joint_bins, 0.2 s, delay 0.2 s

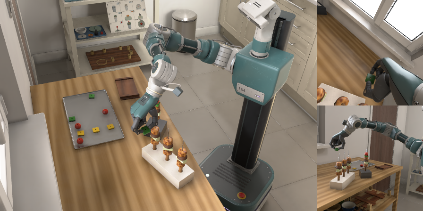R joints 118 37 -104 86 81 -73 69, 656 -121 969, 4 14 -99, 96 -27 0, 13, tips 18 28 106, 18 66 108, 6 45 65, -10 41 58, -22 41 53. Torso joints 494. Base. Camera 1335 469 1820, -61 -48 -63, -63 78 2

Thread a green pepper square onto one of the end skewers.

134 120 128 140 131 126 141 0 128 128 128 128 128 128 128 128 128 128 128 128 128 128 128 128 128 128 128
